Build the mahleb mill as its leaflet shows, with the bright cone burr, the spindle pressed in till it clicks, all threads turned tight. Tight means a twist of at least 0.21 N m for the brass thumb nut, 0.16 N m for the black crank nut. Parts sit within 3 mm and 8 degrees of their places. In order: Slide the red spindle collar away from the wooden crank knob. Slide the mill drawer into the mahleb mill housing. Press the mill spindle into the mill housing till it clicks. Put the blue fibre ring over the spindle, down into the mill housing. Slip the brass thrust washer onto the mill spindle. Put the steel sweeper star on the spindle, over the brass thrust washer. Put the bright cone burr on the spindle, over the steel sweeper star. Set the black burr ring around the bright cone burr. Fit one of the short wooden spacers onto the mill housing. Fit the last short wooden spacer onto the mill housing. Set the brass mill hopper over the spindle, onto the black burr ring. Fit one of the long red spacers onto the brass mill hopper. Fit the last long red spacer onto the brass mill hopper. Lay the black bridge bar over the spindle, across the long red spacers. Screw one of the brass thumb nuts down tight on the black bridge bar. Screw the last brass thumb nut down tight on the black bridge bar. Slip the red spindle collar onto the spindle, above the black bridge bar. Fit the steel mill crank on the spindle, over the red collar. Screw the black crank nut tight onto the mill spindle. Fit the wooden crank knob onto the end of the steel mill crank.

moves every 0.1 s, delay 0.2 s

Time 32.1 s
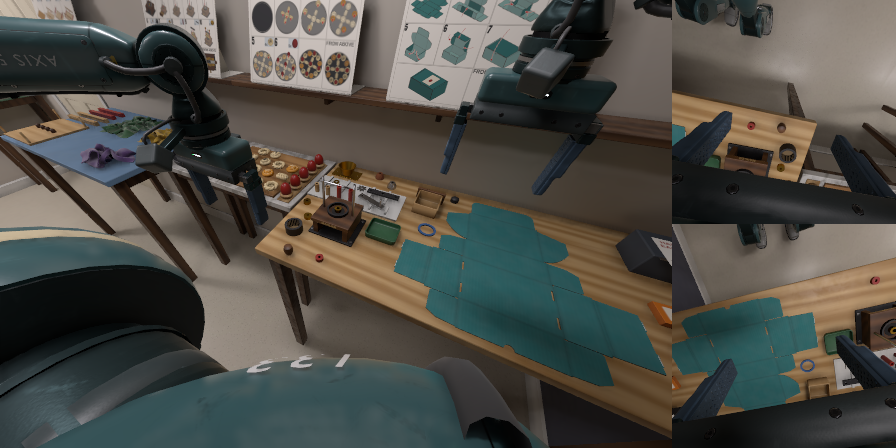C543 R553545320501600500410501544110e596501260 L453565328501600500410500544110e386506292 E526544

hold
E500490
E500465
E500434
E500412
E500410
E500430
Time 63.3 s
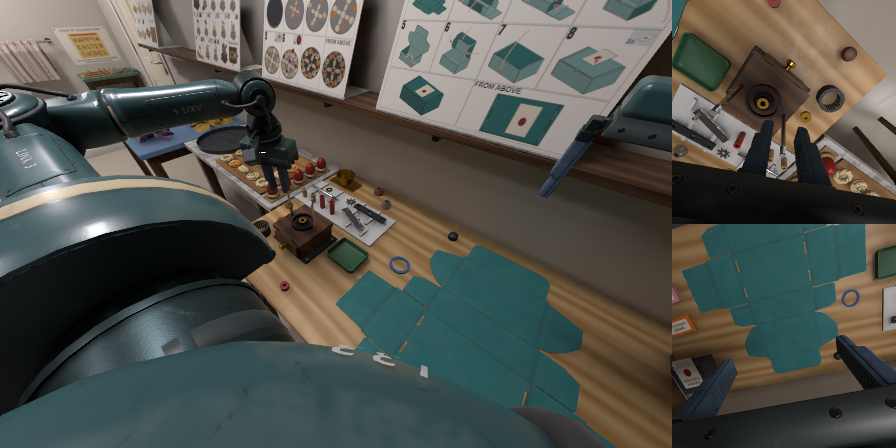C544 R578544300501600500427501569110e601501230 L464580370502600509403500524024e401532323 E544544

L516506536505482500500
L517516537505482500500
L517522537506483500500e525517520
L515527535506483501500
L514529533506482502500
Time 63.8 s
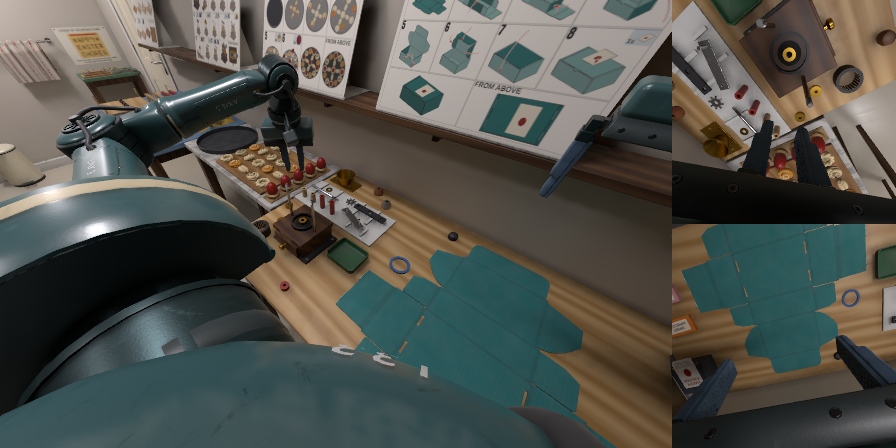C544 R578544300501600500427501569110e601501230 L472581388499598518400500491024e414543336 E544544

L513533531505482502500
L513534530505483502500
L513534529505483502500
L513533529505482502500
L512533530505482502500
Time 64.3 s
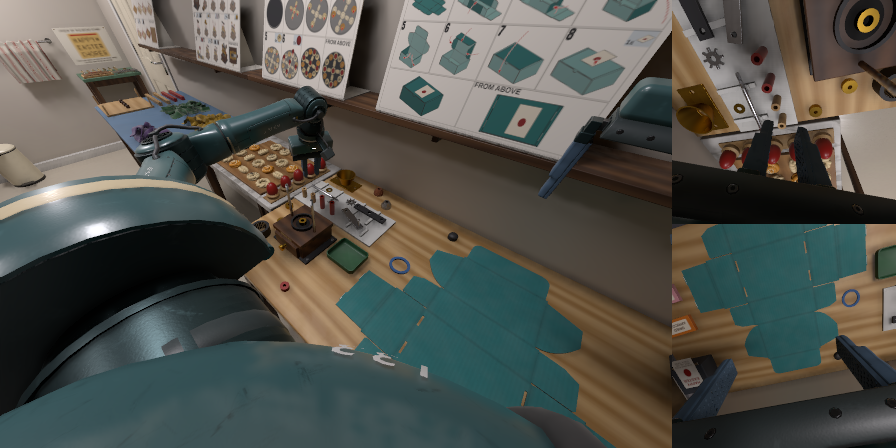C544 R578544300501600500427501569110e601501230 L479598405488596524409499459024e430553344 E544544

L512533529505483502500
L511530527505485502500
L509524522505487502500
L506517516504491501500
L504510510502496501500
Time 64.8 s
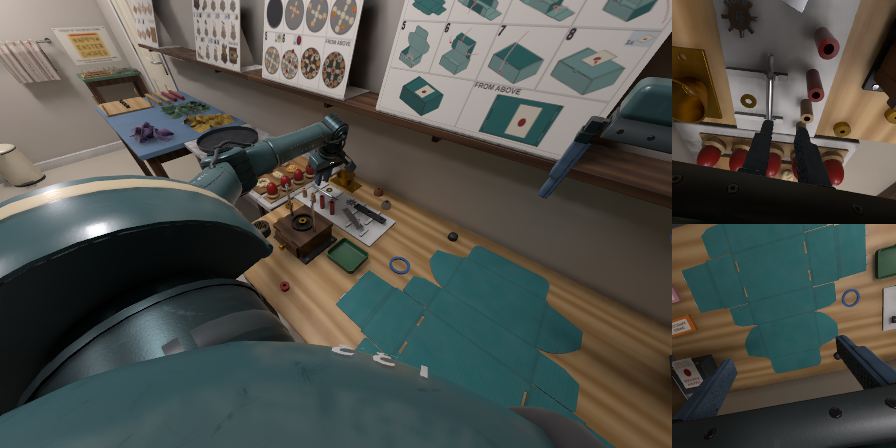C544 R578544300501600500427501569110e601501229 L485615419476594525426499433024e452560347 E544544

L501504504501499500500
L500500501501500500500
hold
hold
L501510501500499500500
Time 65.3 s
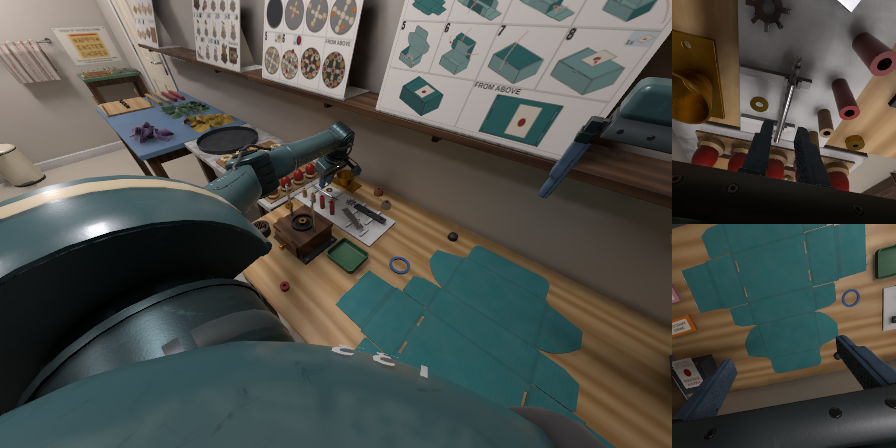C544 R578544300501600500427501569110e601501230 L487618422474593526431501428024e456561348 E544544

L502520501500498500500
L502524500
L501521500500499501500
L501517500
L501513500
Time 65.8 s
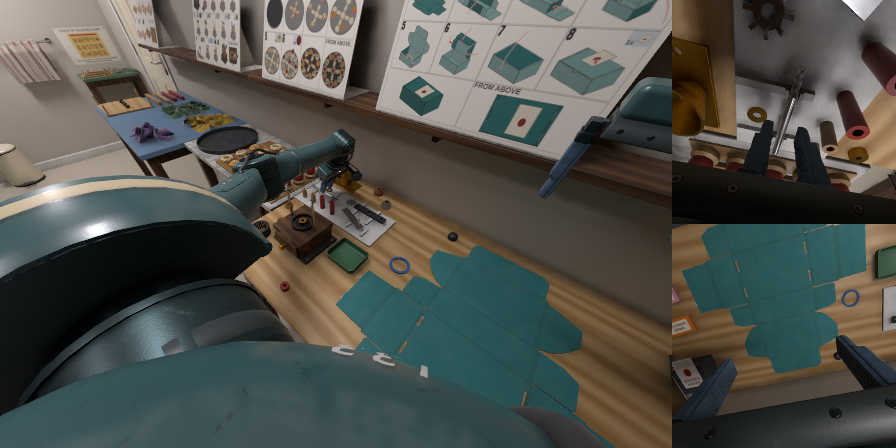C544 R578544300501600500427501569110e601501230 L487626422473593526432500427024e461563347 E544544

L500508500
hold
hold
hold
L500500500500500500475
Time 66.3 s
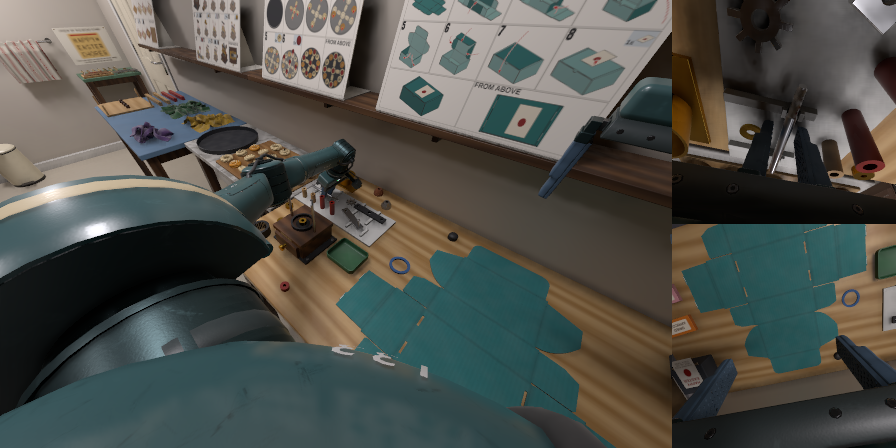C544 R578544300501600500427501569110e601501230 L487631422472593526432500427024e463565346 E544544

L500501501
hold
hold
hold
hold
hold
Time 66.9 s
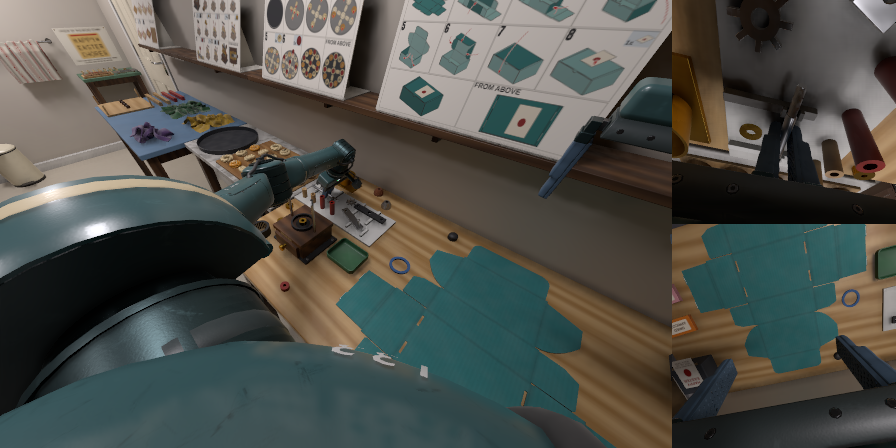C544 R578544300501600500427501569110e601501230 L487631423472593526432500427009e463565346 E544544

L500489500
L498476499
L491464494497497497500
L485458488493495492500
L483459483491493489500
L486463480491492487500
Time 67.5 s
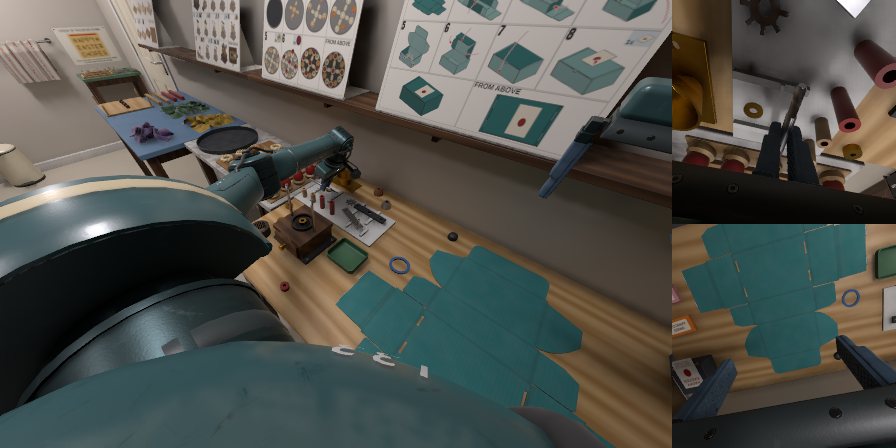C544 R578544300501600500427501569110e601501230 L484617420476595521435500424009e453560348 E544544

L491468479491492485500
L496471479491492484500
L499474480492492484500
L501476480492492483500
L502477480492492483500
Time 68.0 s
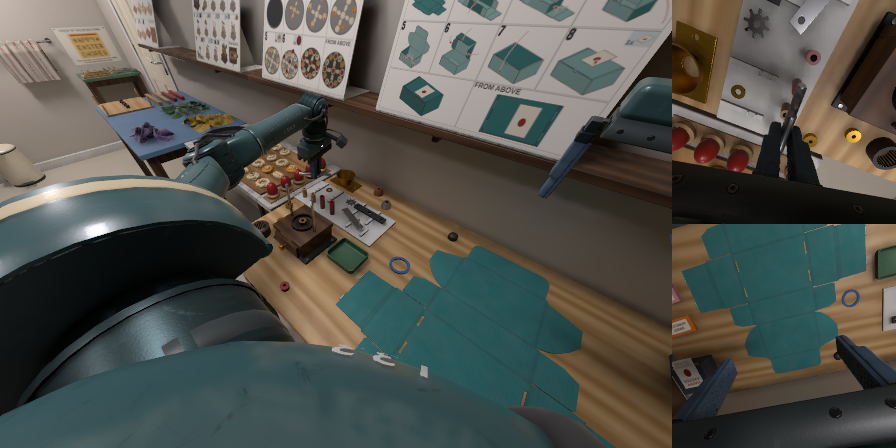C544 R578544300501600500427501569110e601501230 L481600410501600505447505415009e437555346 E544544

L502476481492493483500
L502476481493493484500
L502475481493492484500
L502475482492492483500
L502475482492492483500
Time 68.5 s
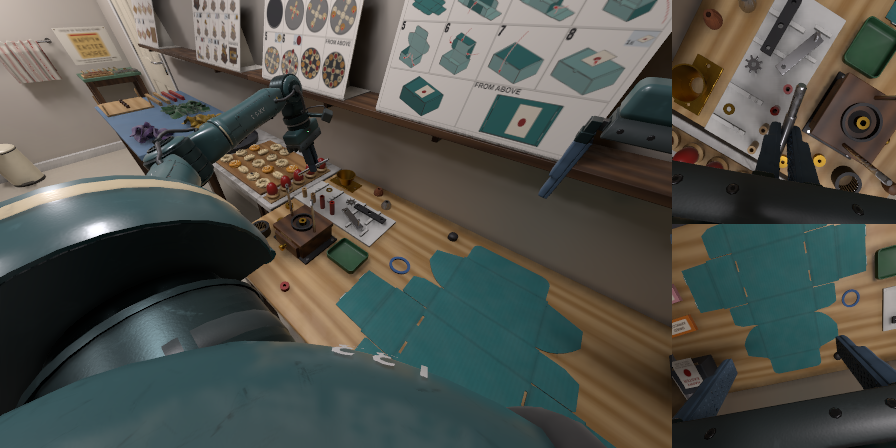C544 R578544300501600500427501569110e601501230 L482588400531595495462507408009e424551341 E544544

L502476481492492483500
L501478481493493483500
L500480481493493483500
L500484480493493483500
L498491478494492483500
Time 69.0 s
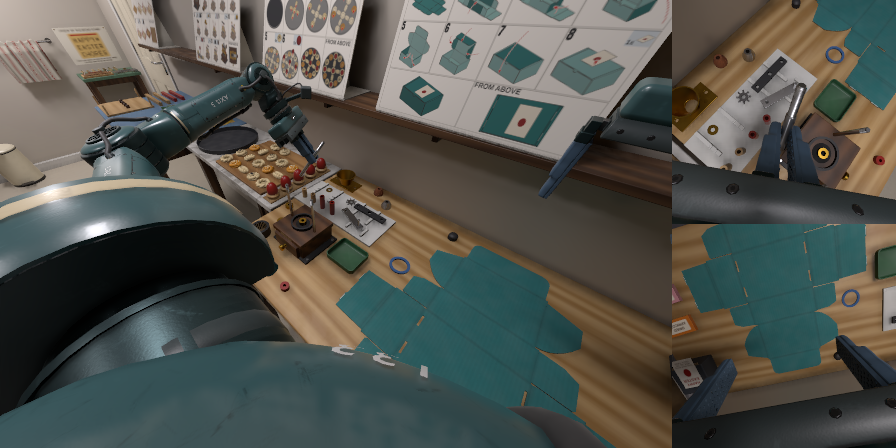C544 R578544300501600500427501569110e601501230 L483575390560579490477505403009e410542332 E544544

L495498478495492483500
L490508477496492483500
L487518477496491482500
L484528476497491483500
L484532477498492484500
